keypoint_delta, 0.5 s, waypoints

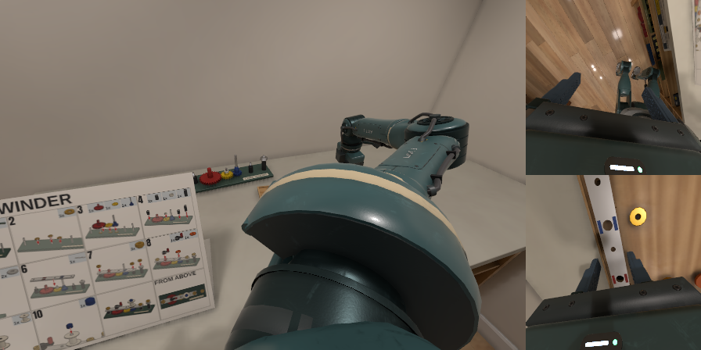R 325 436 648, 15 98 12, 17 9 -98, 48. L -374 153 -242, 0 100 0, 41 0 91, 110. Base. Head -66 34. Camera 492, 0 56 83, 100 0 0

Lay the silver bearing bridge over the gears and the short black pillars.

R504516500501499502500500502 L500500500 B500500500
